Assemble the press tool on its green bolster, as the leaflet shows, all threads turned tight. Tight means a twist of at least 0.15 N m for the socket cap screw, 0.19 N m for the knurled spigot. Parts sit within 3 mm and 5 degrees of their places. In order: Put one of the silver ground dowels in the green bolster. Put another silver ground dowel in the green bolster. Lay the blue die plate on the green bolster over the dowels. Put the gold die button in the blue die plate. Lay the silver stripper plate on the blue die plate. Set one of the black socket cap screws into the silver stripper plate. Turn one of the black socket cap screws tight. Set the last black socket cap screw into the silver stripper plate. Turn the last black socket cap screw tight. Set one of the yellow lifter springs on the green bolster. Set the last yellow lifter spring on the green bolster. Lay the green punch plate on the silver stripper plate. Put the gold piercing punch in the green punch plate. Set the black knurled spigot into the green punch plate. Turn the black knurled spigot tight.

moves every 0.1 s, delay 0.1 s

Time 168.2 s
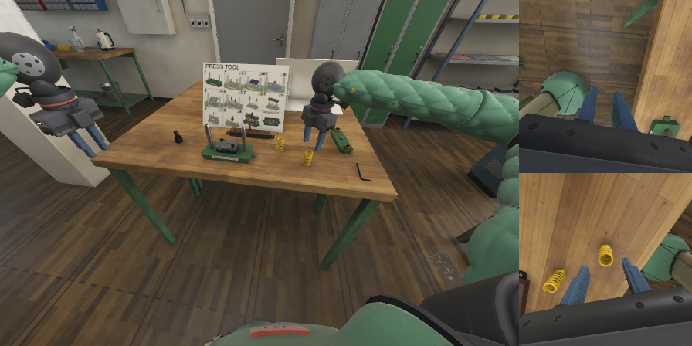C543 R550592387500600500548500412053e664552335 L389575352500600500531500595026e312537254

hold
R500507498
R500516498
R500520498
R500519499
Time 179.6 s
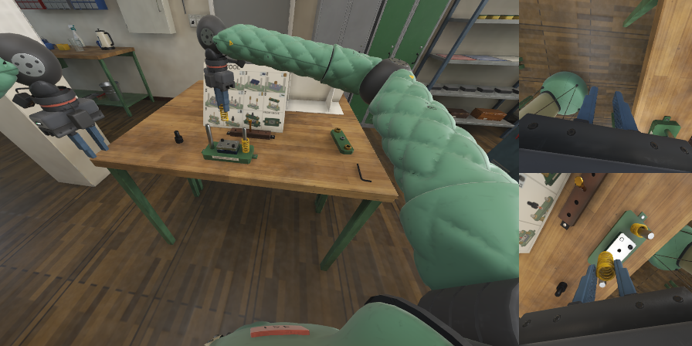C543 R466569412501600500568499427028e586536379 L390576351500600500531500595026e313537253

R472498483500499501500
R485510489
R497511496
hold
hold
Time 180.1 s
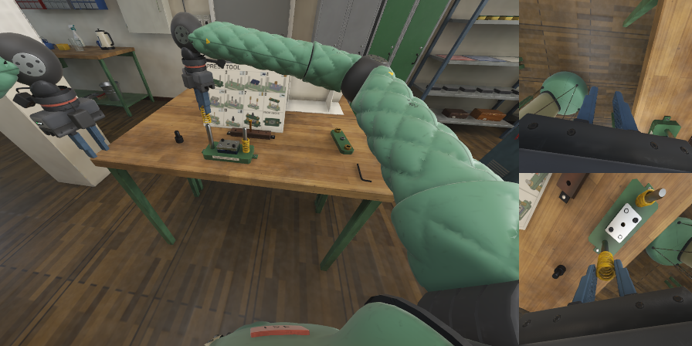C543 R453569405500600500570499428028e576536381 L390576352500600500531500595026e313537253

hold
hold
R501499499
R501500500
R501502500
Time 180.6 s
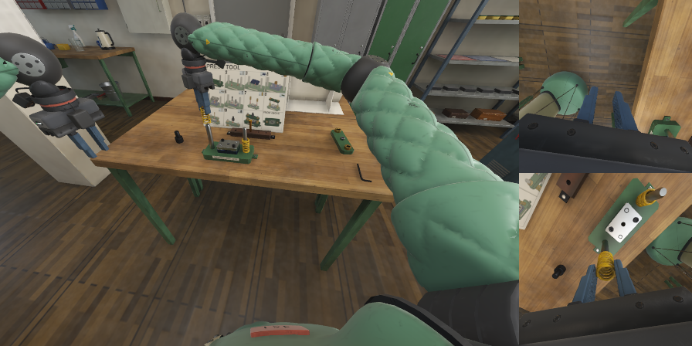C543 R453569405500600500570500428028e576536381 L390576352500600500531500595026e313537253

R500505499
R501508499
R501511499
R501517499
R501523499
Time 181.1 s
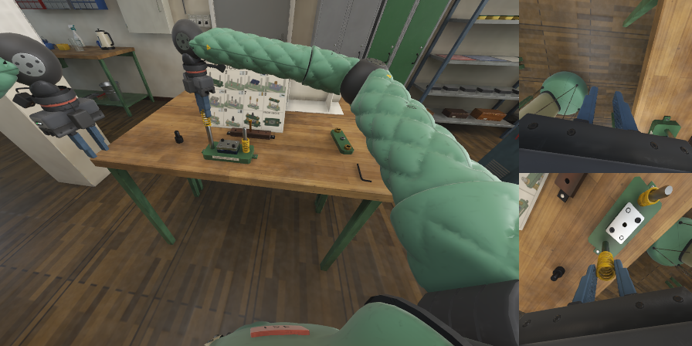C543 R453573406500600500570500428028e576538381 L390576352500600500531500595026e313537253

R502528499
R502532499
R501533499
R501530499
R501528499
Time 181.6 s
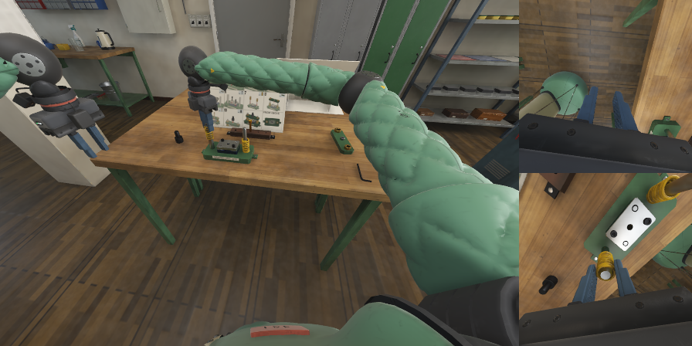C543 R453588406500600500570500428028e577546382 L390576352500600500531500595026e313537253

R502521499
R502513499
R501506499
hold
hold
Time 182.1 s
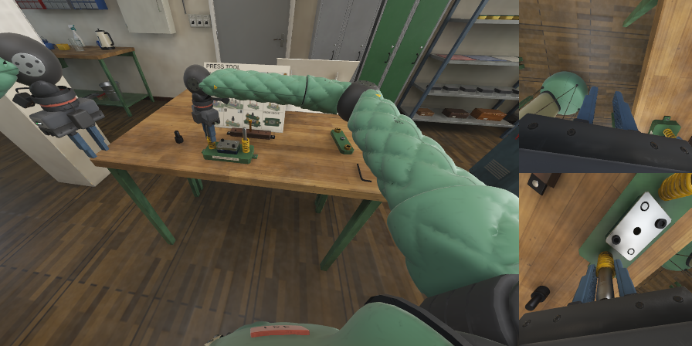C543 R453599405500600500570500428028e577551382 L390576351500600500531500595026e313537253

hold
R501500499500500500540
R501500499500500500540
R501500499500500500540
R501498499501500500521
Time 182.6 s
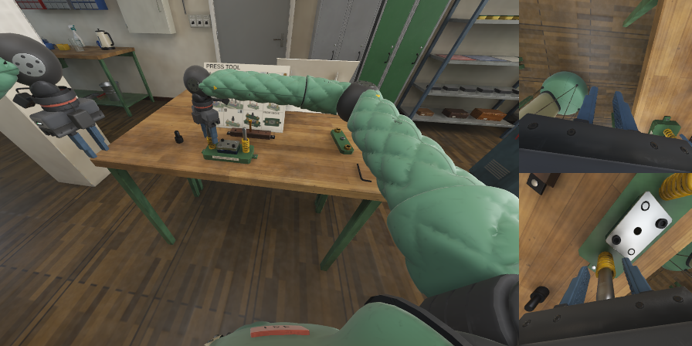C543 R453599406500600500570499428064e577551382 L390576352500600500531500595026e313537253

R501498499
hold
hold
hold
R502493500
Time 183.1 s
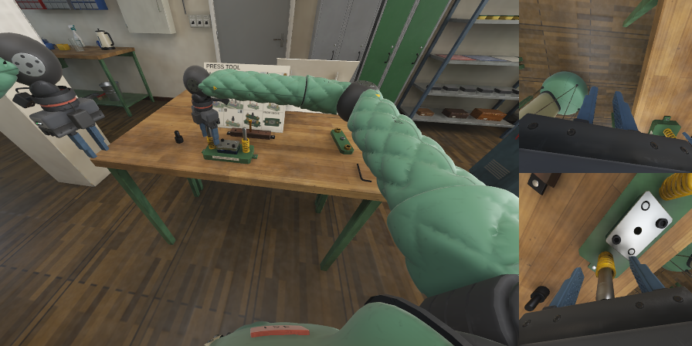C543 R453599406500600500570500428074e577551382 L390576352500600500531500595026e313537253

R505482502
R515477509500498501500
R531483519500495501500e520494497
R544492527500493500500
R551497530500492500500
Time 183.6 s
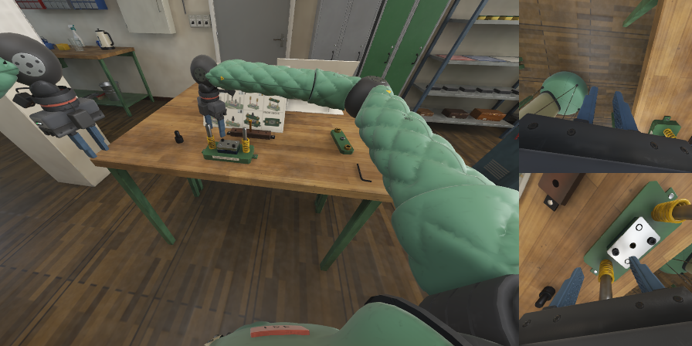C543 R461592411500600500573500431074e583548382 L390576352500600500531500595026e313537253

R552501527500491500500
R555502521500491500500
R556502514500492500500
R558502511500492500500
R559502508500491499500
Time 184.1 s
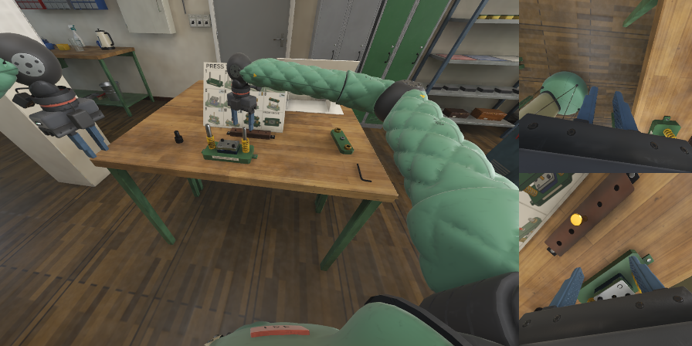C543 R488593422500600500582500443074e603549376 L390576351500600500531500595026e312537253

R560503506500491499500
R558503504500491500500e539502482
R560503504500491500500 Le501500505
R560501503500491500500
R559501503500492500500
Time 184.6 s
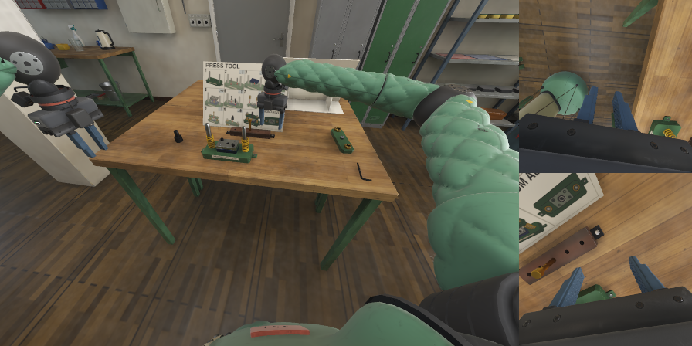C543 R518595426500600500590500457074e627550366 L389575351500600500531500595026e312538253

R560504502500492500500
R559503501500491500500
R559502500500491500500
R558502500499492500500
R560502500500492499500
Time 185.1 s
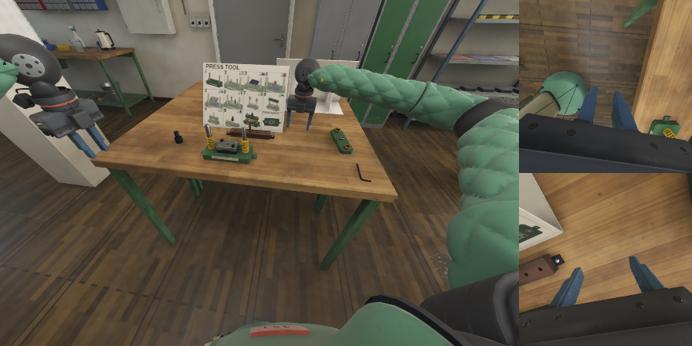C543 R547597427500600500596500472074e647552352 L389576352500600500531500595026e312537253

R559502500500491499500
R559502499500491500500
R559503499500491500500e524502474
R559503499500492500500e522500474
R557502499500492500500
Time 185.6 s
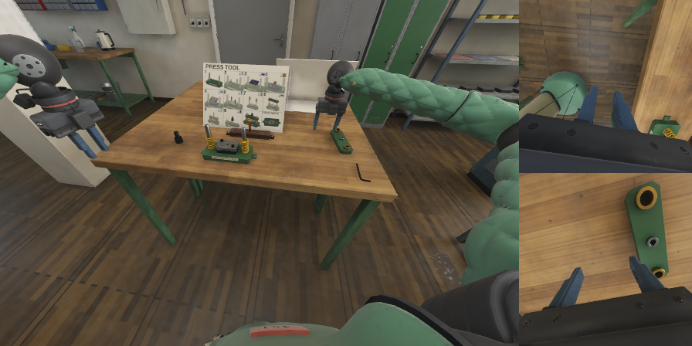C543 R577600427500600500599500487074e663554337 L389576352500600500531500595026e311538253

R549501499500493500500
R538500499500494499500
R524500499500496499500
hold
R502498499
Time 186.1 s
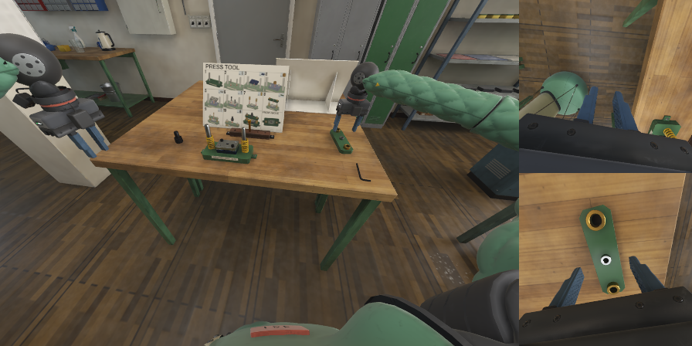C543 R597600427500600500600500497074e672554325 L389575352500600500531500595026e311537253

hold
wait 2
R499498499
R497498499
hold
R498498498
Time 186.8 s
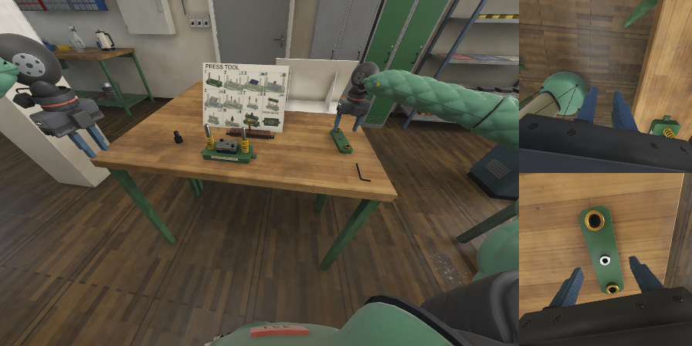C543 R597600427500600500600500497074e672554325 L389575352500600500531500595026e311537253

hold
hold
R500507498
R499517497
R499523497
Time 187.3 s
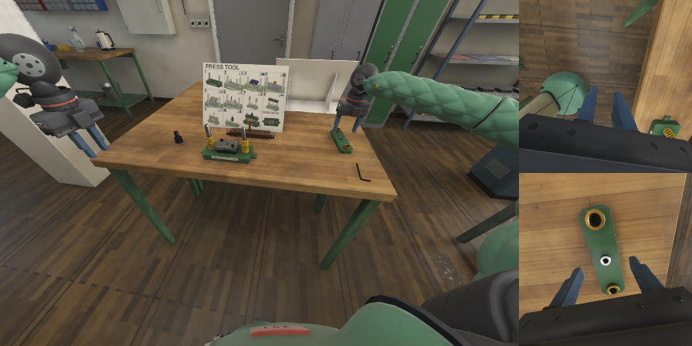C543 R597603427500600500600500497074e672554325 L389575352500600500531500595026e311537253

R499522498
R500520498
R500517499
R500510499
R499503499
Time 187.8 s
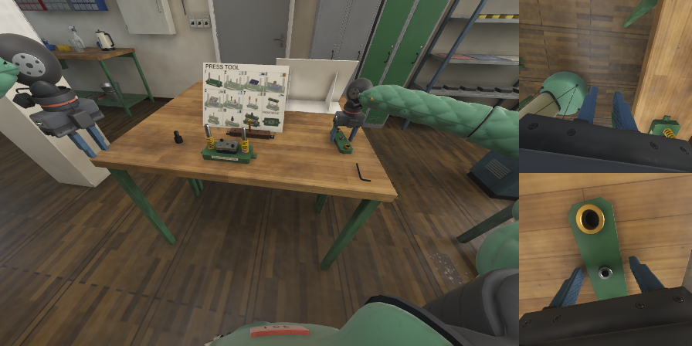C543 R597614426500600500600500497074e672558324 L389575352500600500531500595026e311537253

hold
hold
R499498499500500500460
R499498499500500500460
R500498499500500500460
R500498499501500500460
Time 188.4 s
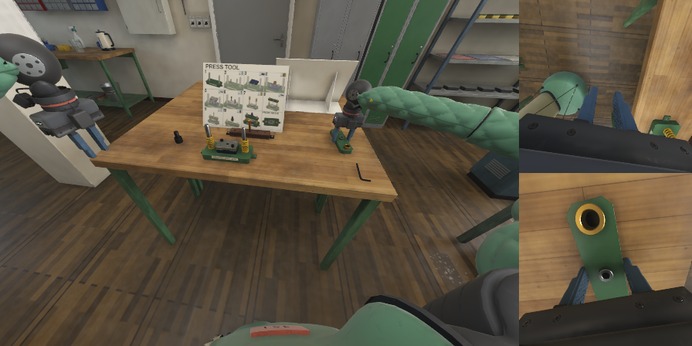C543 R597614426500600500600500497054e672558325 L389575352500600500531500595026e311537253

R500498499501500500490
R500498499500500500490
R498493499500500500490
R494483498500499500500e495494508
R483472497500495500500
R467465496501490500500
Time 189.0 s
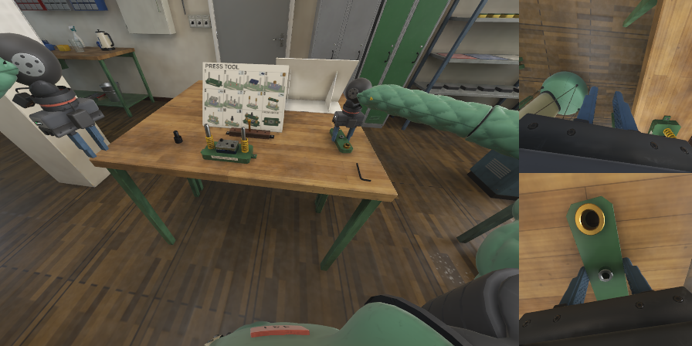C543 R595612426500600499600500498054e672557324 L389575352500600500531500595026e311537253

R453462494501486500500
R446467494500483500500
R443472494500482500500
R444479495500482500500e471493533
R444480494500482500500e470494533
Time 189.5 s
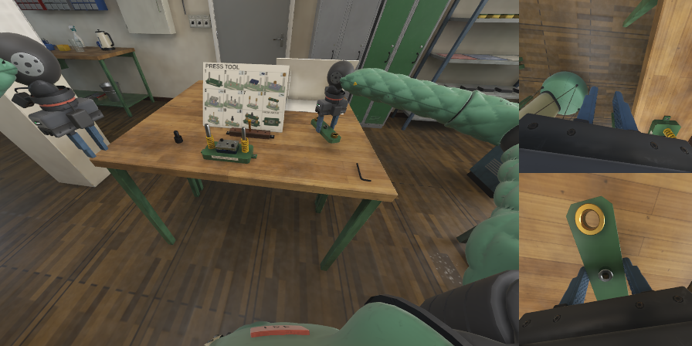C543 R571598424500600500597500526054e664554335 L389575352500600500531500595026e311537253

R444480493500483500500e466494534
R442479492500482501500e464493534
R444480493500482500500e463496533
R443477493501482500500e462493532
R443481491500482500500e459494532
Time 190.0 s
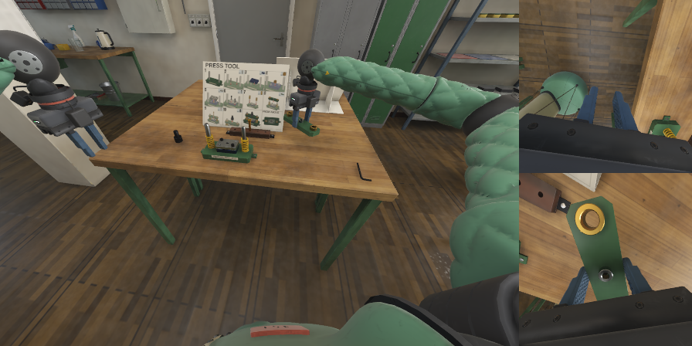C543 R542590421500600500584500555054e649550350 L389575351500600500531500595026e312537253

R443481491500482501500e458493530
R444480492500483501500e456492529
R445480491501483500500
R444479490501482500500
R444479488500482500500
